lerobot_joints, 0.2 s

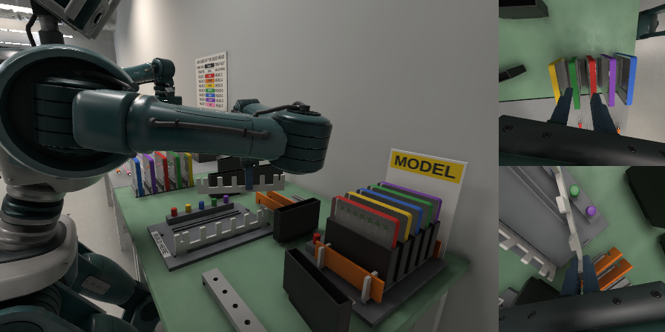R joints 82 33 -83 109 -98 90 -76, 428 -85 102, 7 7 -100, 48 87 9, 6. L joints 124 71 -103 133 -68 97 -46, 304 260 221, -1 0 -100, -95 31 1, 30. Torso joints 348. Base. Camera 54 -651 358, 53 80 -28, 84 -55 1
{"right_j1.pos": 82.2, "right_j2.pos": 33.3, "right_j3.pos": -83.4, "right_j4.pos": 109.1, "right_j5.pos": -98.4, "right_j6.pos": 89.6, "right_j7.pos": -75.7, "right_grip.pos": 5, "left_j1.pos": 124.3, "left_j2.pos": 70.6, "left_j3.pos": -103.1, "left_j4.pos": 133.2, "left_j5.pos": -68.2, "left_j6.pos": 96.8, "left_j7.pos": -45.6, "left_grip.pos": 27, "t1.pos": 348.0, "forward.pos": 0.0, "left.pos": 0.0, "turn_left.pos": 0.0}

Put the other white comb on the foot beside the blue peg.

{"right_j1.pos": 81.9, "right_j2.pos": 34.7, "right_j3.pos": -83.2, "right_j4.pos": 115.3, "right_j5.pos": -97.6, "right_j6.pos": 89.4, "right_j7.pos": -79.9, "right_grip.pos": 0, "left_j1.pos": 124.3, "left_j2.pos": 70.6, "left_j3.pos": -103.1, "left_j4.pos": 133.2, "left_j5.pos": -68.2, "left_j6.pos": 96.8, "left_j7.pos": -45.6, "left_grip.pos": 27, "t1.pos": 348.0, "forward.pos": -0.1, "left.pos": 0.0, "turn_left.pos": 0.0}
